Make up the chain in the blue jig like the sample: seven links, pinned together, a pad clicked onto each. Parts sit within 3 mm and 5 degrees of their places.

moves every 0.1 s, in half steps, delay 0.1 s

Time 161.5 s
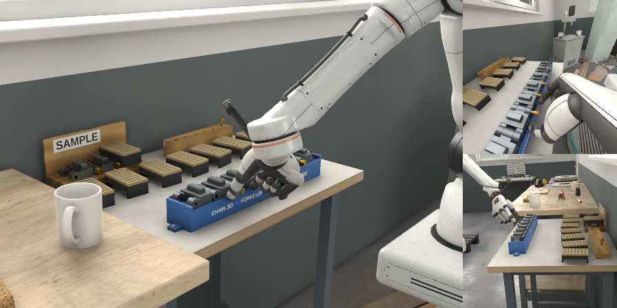C518 R509619549453578541566500575033t521530676i521606678m509562601r486557589l469556581e598508518

R506496491497498497500l500500502
R515492477493498492500i500498500m500500502r500500503l500500503
R508492463493494492500r500500503l501500502
R487496456495488495500
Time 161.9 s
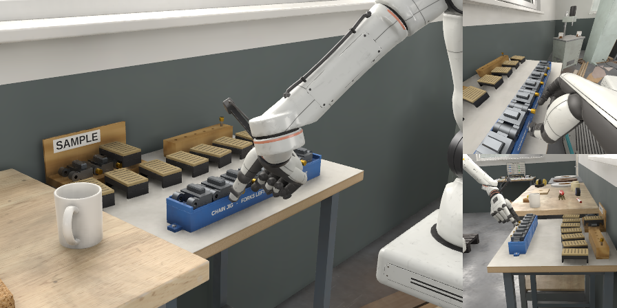C518 R510618544455581537564500577032t521529676i521604678m509562605r486557593l469556584e600507517

R472500469498488498500l501500501
R468500495
R472498516m500500501
R474498523
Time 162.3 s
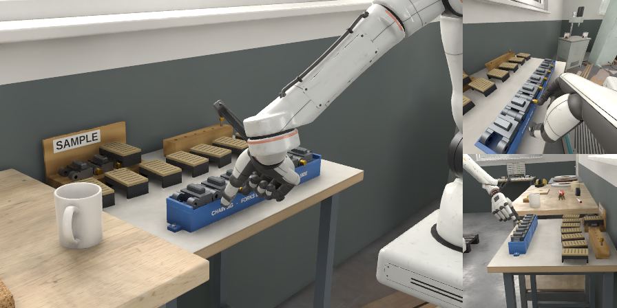C518 R504618540455582534560500580032t521529676i521604678m509562605r486557594l470556585e597508516

R476498523
R470498526
R467498529
R468498526i502503501
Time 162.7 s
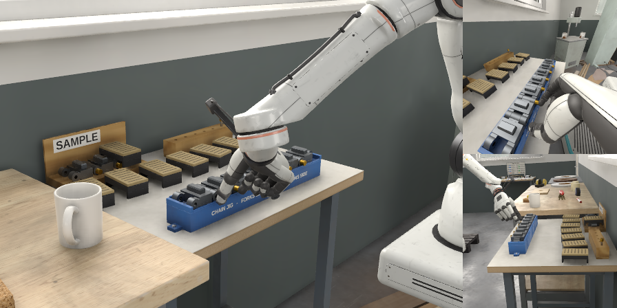C518 R503618542457583535563500578031t521529676i520601677m509562605r486557594l470556585e594510516

R468500524
R468500524i502504502
hold
R476500517i503505502
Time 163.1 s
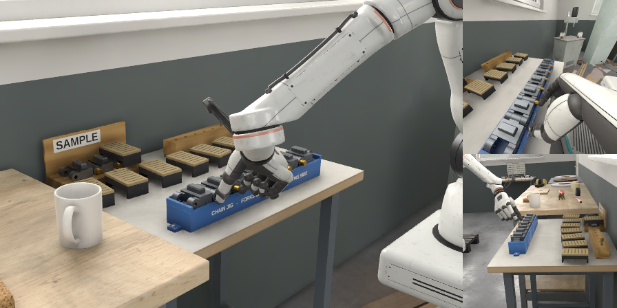C518 R503618542458583536565500576031t521529676i520601677m509562605r486557594l470556585e593510516

R490500508i503505502
R505500497
R517500489i504504502
R520488486
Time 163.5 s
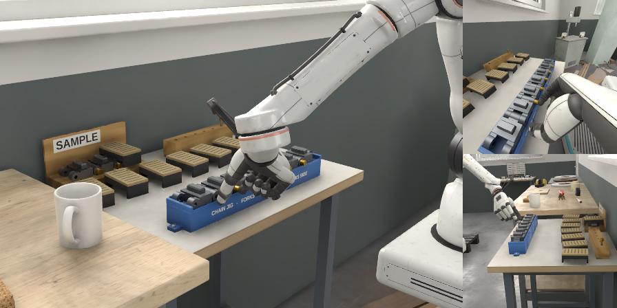C518 R504618541456582535563500578032t521529676i522603678m509562605r486557594l470556585e595509516

R517466487
R511442507501492494500i498498499
R505426534503486484500
R495434569506480475500i498498499
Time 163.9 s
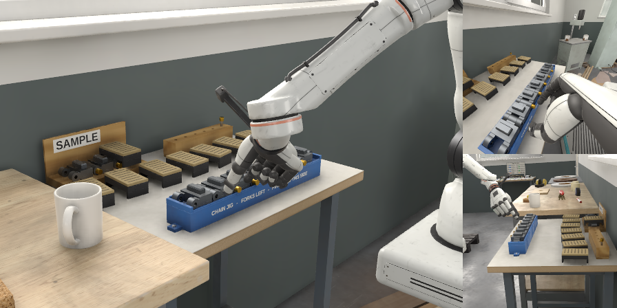C518 R507607542457584533556496583032t521529676i522604679m509562606r486557594l470556585e604506519

R486466601510472465500
R477492620512468457500
R476500626512466456500
R477500624513466458500
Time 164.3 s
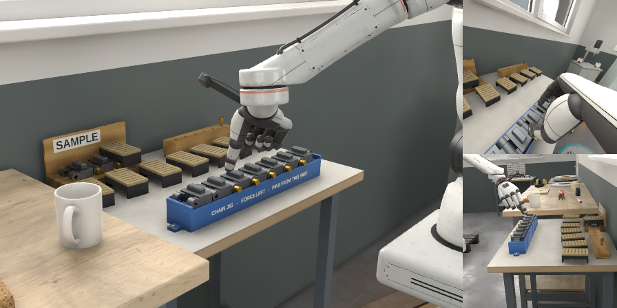C518 R504603562474592530535480591032t521529676i522604678m509562606r486557594l470556585e605505523

R479502622513466458500
R477502624513464458500
R477502622513466460500
R477502622515466460500
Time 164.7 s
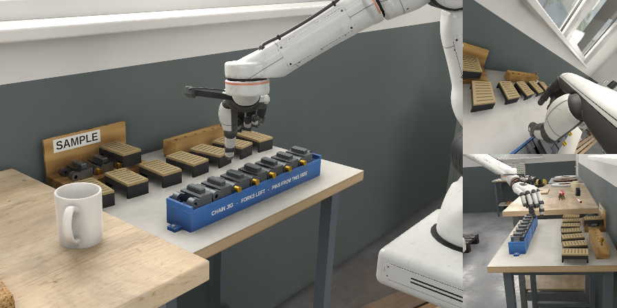C518 R500603589497594533501467594032t521529676i522604678m509562606r486557594l470556585e600507529

R478504618515466460500
R478504618513464460500
R477504620513464460500
R479506620513464460500
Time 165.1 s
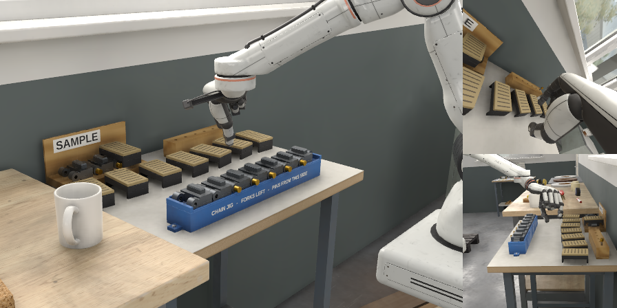C518 R496604616517589542465466587032t521529676i522604678m509562606r486557594l470556585e592510536

R479506620513464458500
R480506618513464460500
R479506620513464460500
R482506619513464460500
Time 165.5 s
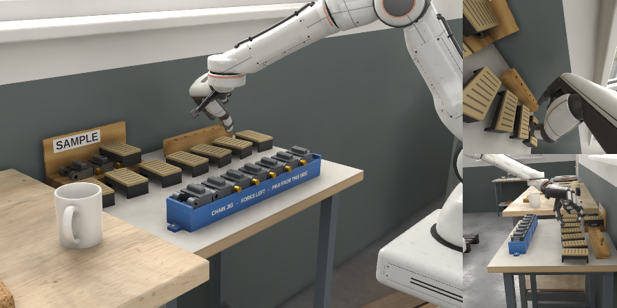C518 R492605643532577555434476572032t521529676i522604678m509562606r486557594l470556585e584516546

R480508618513462460500
R484510609512466466500
R491512596510472472500
R500514576506480481500
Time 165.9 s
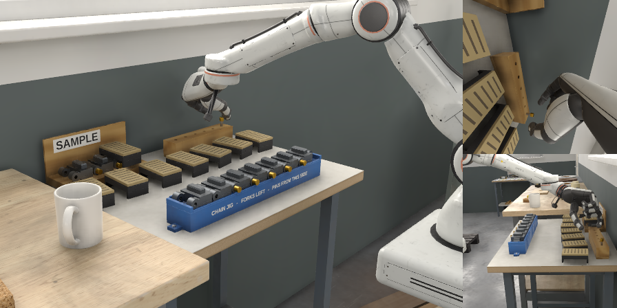C518 R488606671538560570413497550032t521529676i522604678m509562606r486557594l470556585e576527560

R509520553504490493500
R511518531
R506510511502496502500
R503502503
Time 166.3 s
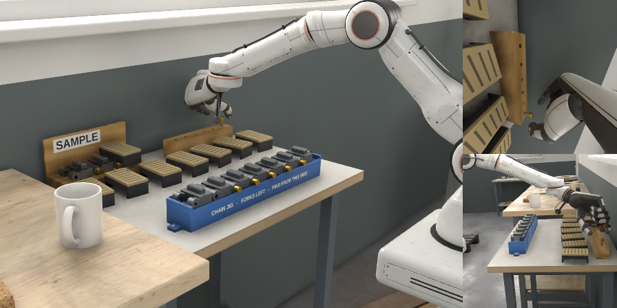C518 R490609679537558573411500546032t521529676i522604678m509562606r486557594l470556585e576530564

hold
R502498500500500500500
hold
hold
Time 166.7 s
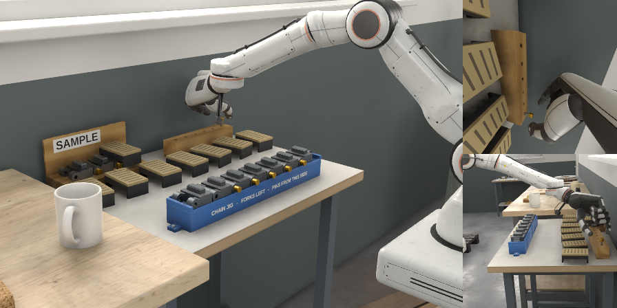C518 R490609679537557573411500545032t521529676i522604678m509562606r486557594l470556585e576530564

R508508510t500505500i499494500
R513518523t500511500i500488500
R516522528t500511500i500487500
R515518524t500509500i500493499
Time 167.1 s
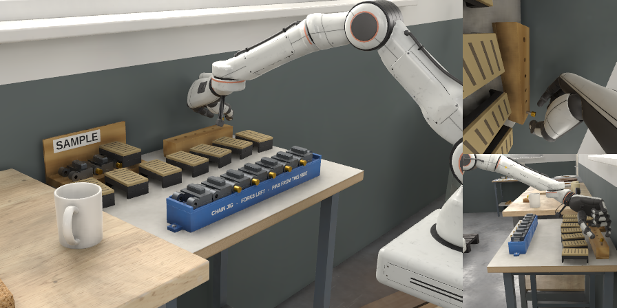C518 R491612682537558573411500545020t521537676i521595679m509562606r486557594l470556585e576531566

R511510515t500502500i500496499
Rt500502500i500498500
Rt500500499i500497500m500500499r500500499l500500499
Rt500501500i500499500m499500500r500499500l500499500
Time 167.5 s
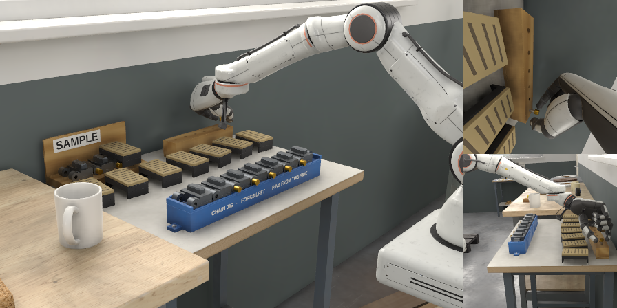C518 R493614685537558573411500545012t521542676i522590678m509562606r486557594l470556585e576532568

Rt500503500i500495500m499500500
Rm500500501l501500500
Rt500504500i500495500
Rt500503500i501495500r500501500
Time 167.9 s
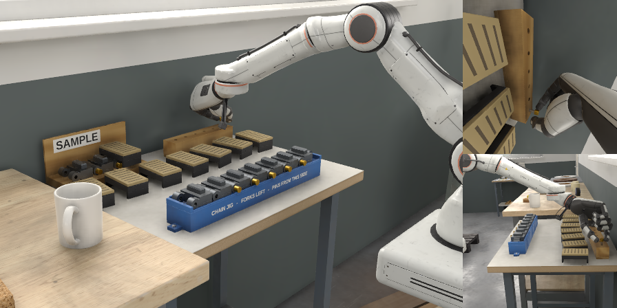C518 R493614685537557573411500545007t522545676i522585678m509562606r486556594l470555585e576532568

Rt500503500i501495500
Rt500503500i501495500
Rt500503501i499500500
Rt500499500i500498499
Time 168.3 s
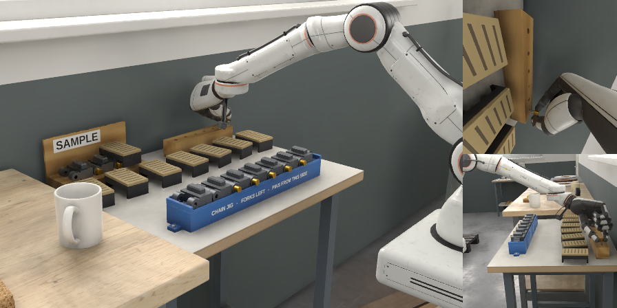C518 R493614685537557573411500545002t522548676i523581679m509562606r486557594l470556585e576532568

Rt500503499i501494498m500500499r500500499l500500499
Rt501506497i502490497m500499495r500500496l500500497
Rt501509497i502489497l501500496
Rm500500495r500500496l501501496
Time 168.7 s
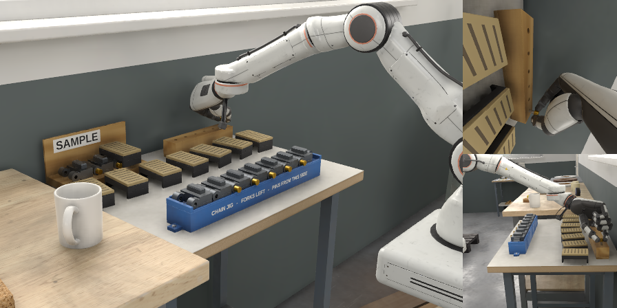C518 R493614685537557573411500545000t522549676i523579678m509561602r486557591l470556582e576532568

Rt500509498m500500495r500500496l501501496
Rr500500496
Rm500500496r500501496l500501497
Rm500500496r500501496l500501497
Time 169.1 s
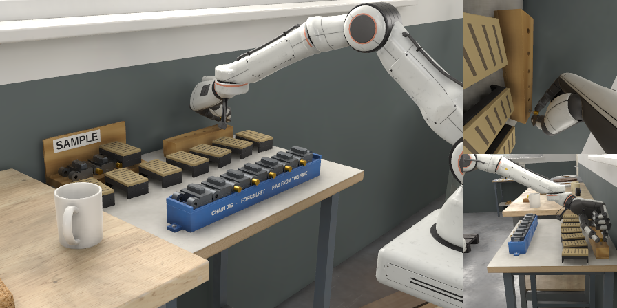C518 R493614685537557573411500545000t522549676i523579678m509562597r486557586l470557577e576532568

R502494498
R502474498m500500496r500501496l500501497
R503448497500502500500
R504418482499506506500m500501496r499501497l500501498
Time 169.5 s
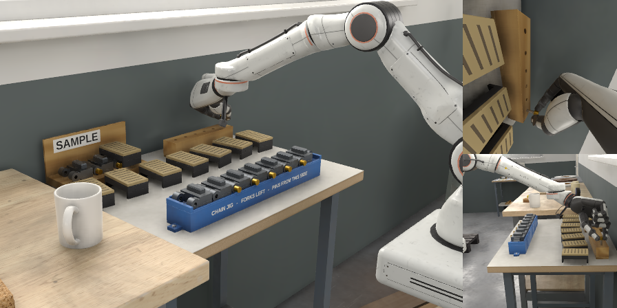C518 R493609685537557573411500545000t522549676i523579678m509562592r486558581l469559574e577531567

R507408461497510514500
R511434425495520523500m500502498r499502499l500501499
R516476393493528533500
R515498376494532538500t502510497i501490497r500502499
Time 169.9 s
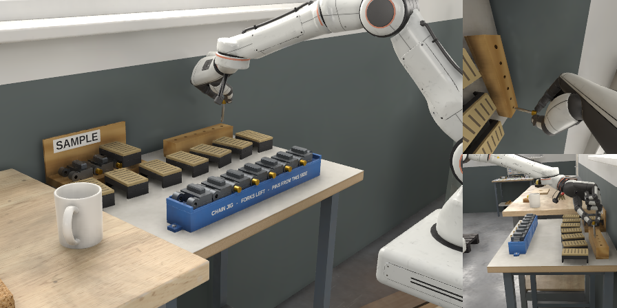C518 R494596672536565567417489554001t521549676i523579678m509564589r486560580l469560572e582523560

R517500377492534537500
R520506375491534539500
R519506377491534539500
R520506375490534537500
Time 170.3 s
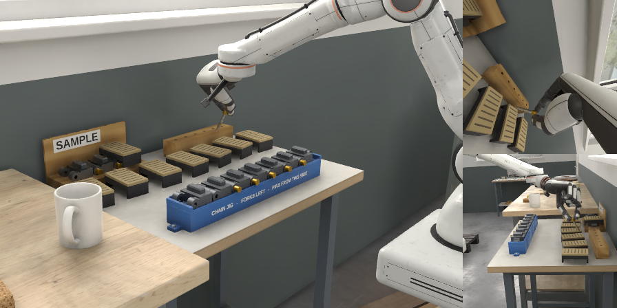C518 R497597645528578557438469573001t522550676i523579678m509564589r486561579l469560572e588514547

R519506377490534537500
R521508378490534537500
R522508376490534537500
R522506374489534539500
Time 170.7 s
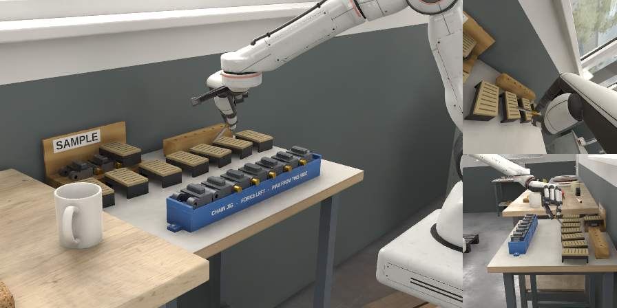C518 R500599617515587546468460586001t522550676i523579678m509564589r486561579l469560572e594509537

R522506376489534539500
R523508376490534537500
R522510374490532537500
R522510374489532539500
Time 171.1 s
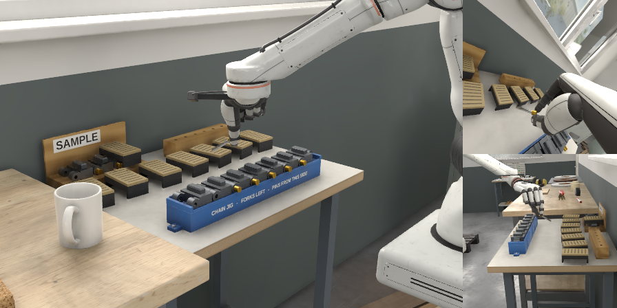C518 R504601586495592539507461592001t522550676i523579678m509564589r486561579l469560572e601506528

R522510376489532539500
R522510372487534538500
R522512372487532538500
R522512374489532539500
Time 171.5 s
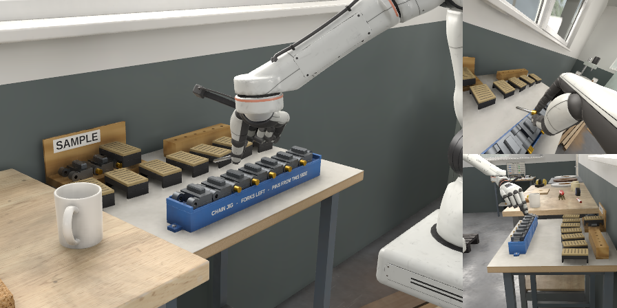C518 R506603561478590537535472589001t522550676i523579678m509564589r486561579l469560572e602506523

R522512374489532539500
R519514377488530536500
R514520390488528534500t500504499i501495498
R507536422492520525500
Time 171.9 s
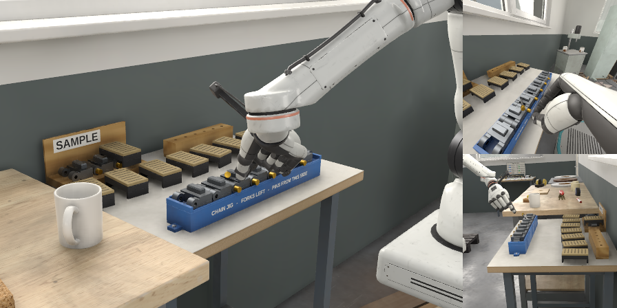C518 R509605534461584539560491579000t522555675i524573677m509564589r486561579l469560572e601507516

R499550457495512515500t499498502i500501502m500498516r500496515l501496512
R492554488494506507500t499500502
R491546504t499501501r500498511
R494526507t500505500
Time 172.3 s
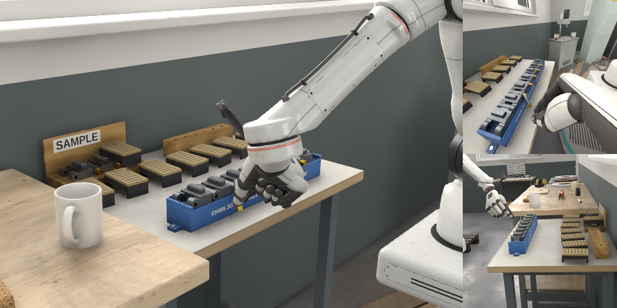C518 R508616526456580541568500573000t522554677i524574679m509562604r486557593l469556583e595510510

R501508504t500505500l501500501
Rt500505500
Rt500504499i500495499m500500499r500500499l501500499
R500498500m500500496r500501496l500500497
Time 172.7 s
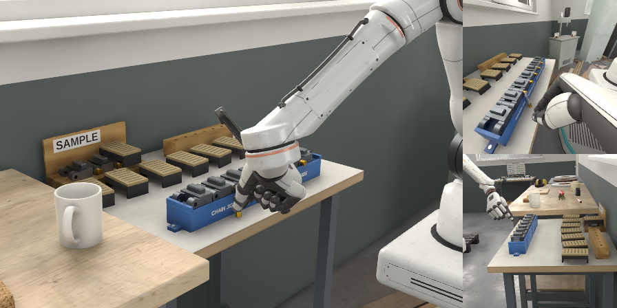C518 R508618527456581540568500574000t521557677i524575679m509562605r486557594l470556585e593511510

R502496500t500502499i500496499r500500497
R502484502t500495500i499506501m500500499r500500499l500500499
R502470502t500483500i498521501m500500503r500500502l500500502
R502456500t500474500i498526501m500500504r500500503
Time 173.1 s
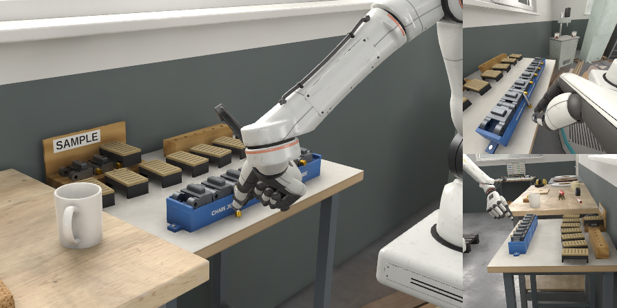C518 R508616527456581540567500574000t521554677i523576679m509562602r486557591l470556582e594511511

R502450500i498523499l500500502
R502454500i499512498
R502468502
R500484502
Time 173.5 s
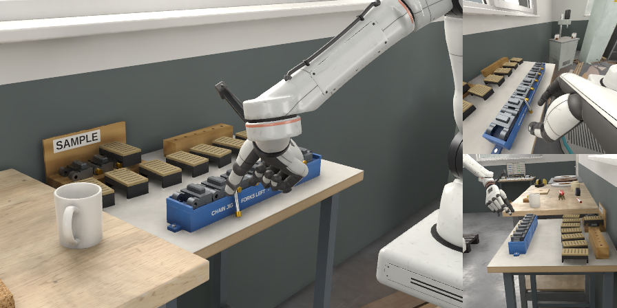C518 R508606527456581539567500574031t521530677i521602678m509562606r486557594l469556584e599508513

Rl501500500
hold
hold
hold
R505498503 B500501500
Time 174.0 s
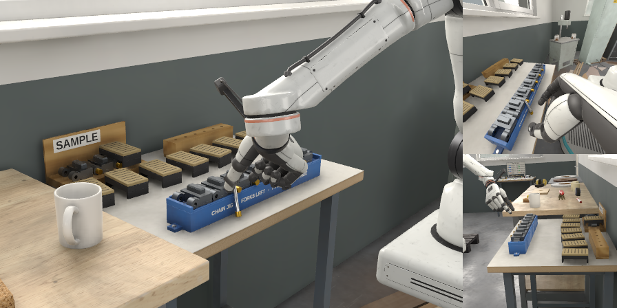C518 R508605527456581540567500574032t521529677i521603678m509562606r486557594l470556584e599508513

R507498506 B500503500
R508498508 B501505500
R510500510 B501507500
R513500513 B501508500
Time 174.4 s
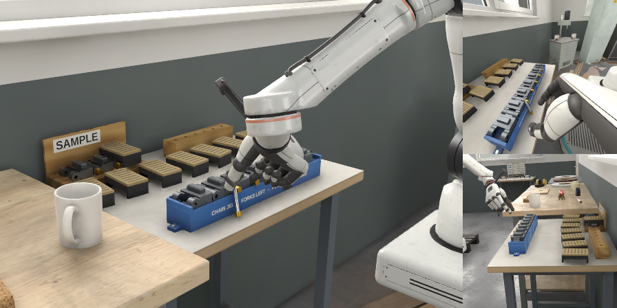C518 R508605527456581540567500574032t521529677i521603678m509562606r486557594l470556584e599508513

R515498514 B501510500
R519498516 B501511500
R520498519 B501512500
R522498521 B501513500
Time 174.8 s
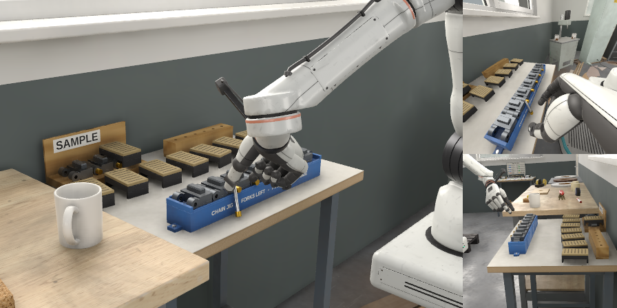C518 R508605527456581540567500574032t521529677i521603678m509562606r486557594l470556584e599506512

R522498521 B501515500
R522498521 B501516500
R526500522 B502516500
R526498522 B502516500
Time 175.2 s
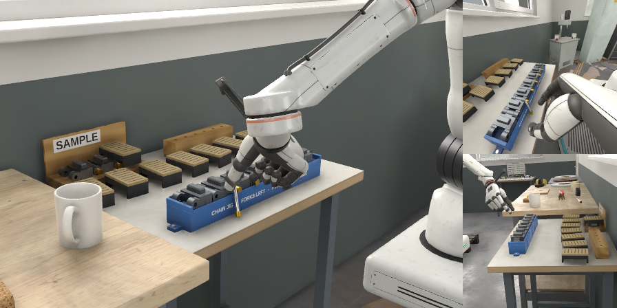C518 R508605527456581540567500574032t521529677i521603678m509562606r486557594l470556584e599505509

R525498524 B502516500
R524498522 B501515499
R524500522 B501515499
R524498522 B502515500
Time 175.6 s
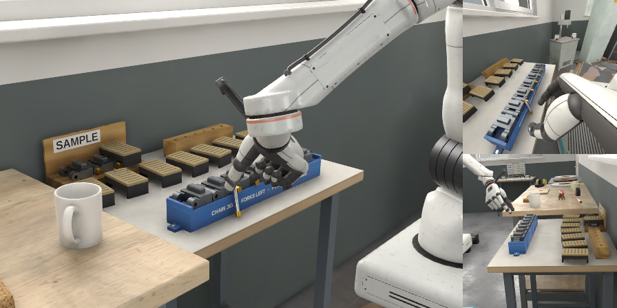C518 R508605527456581540567500574032t521529677i521603678m509562606r486557594l470556584e599504508

R522498521 B502514500
R520498519 B501513500
R519500516 B501512500
R515498514 B501510500
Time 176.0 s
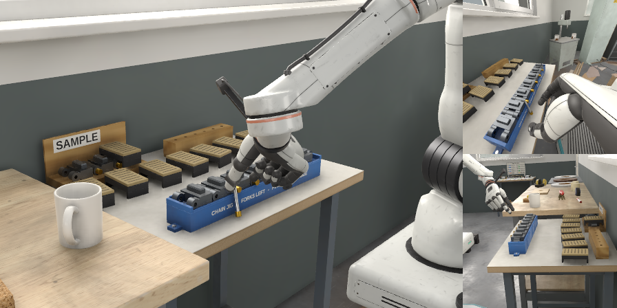C518 R508605527456581540567500574032t521529677i521603678m509562606r486557594l470556584e599503506

R513500513 B501508500
R513500513 B501507500
R508498508 B501506500
R505498505 B500504500
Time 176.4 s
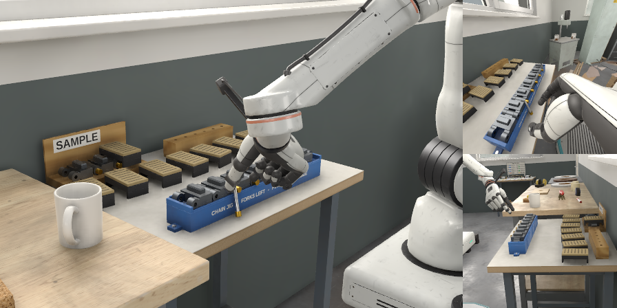C518 R508605527456581540568500574032t521529677i521603678m509562606r486557594l470556584e599502504

hold
R503500503
hold
hold
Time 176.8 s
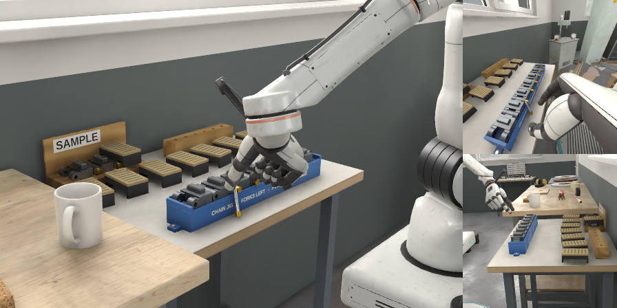C518 R508605527456581540568500574032t521529677i521603678m509562606r486557594l470556584e599502504

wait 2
R502498502
Re507510504
Re511518505
R502498500e511522505
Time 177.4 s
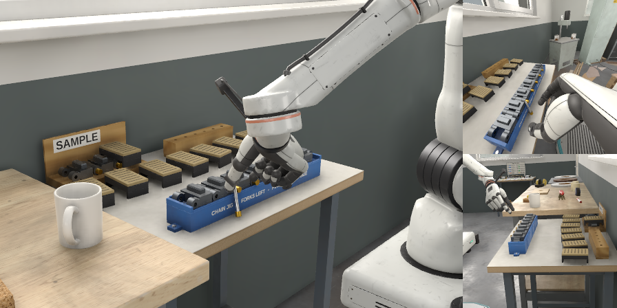C518 R508605527456581540567500574032t521529677i521603678m509562606r486557594l470556584e600503504

Re513522505
Re513526505
R502498502e515530505
Re515534505
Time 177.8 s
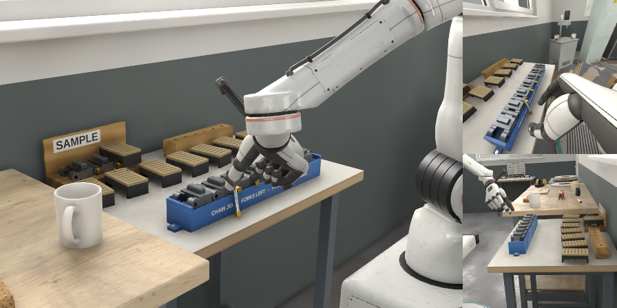C518 R508605527456581540567500574032t521529677i521603678m509562606r486557594l470556584e603508505

Re515536505
Re513538505
R500498502e513540505
Re513542505
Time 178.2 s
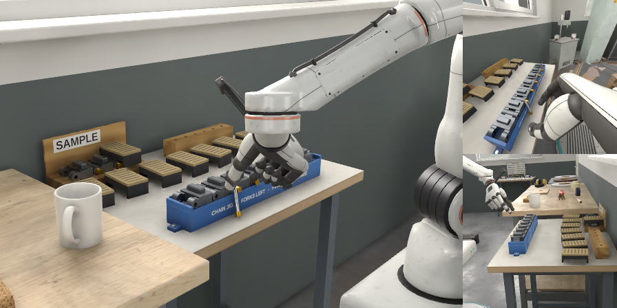C518 R508605527456581539567500574032t521529677i521603678m509562606r486557594l470556584e607518507

Re513542505
Re511542505
Re509542504
Re509542504
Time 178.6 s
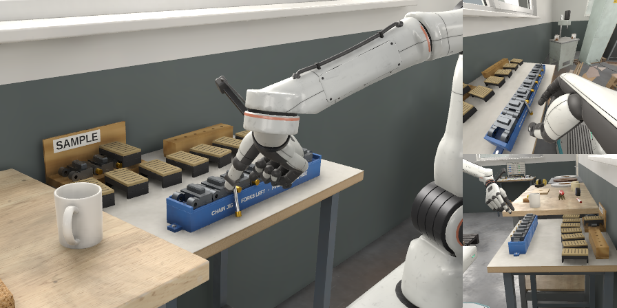C518 R508605527456581539567500574032t521529677i521603678m509562606r486557594l470556584e610527508

Re507542504
Re507542504
Re506542501
Re506542501
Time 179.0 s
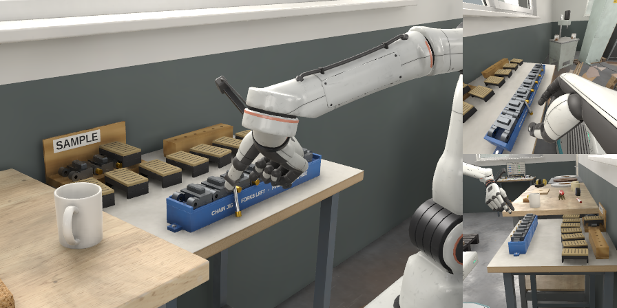C518 R508605527456581539567500574032t521529677i521603678m509562606r486557594l470556584e612537508

Re504538501
Re502532500
Re500526500
Re500522500
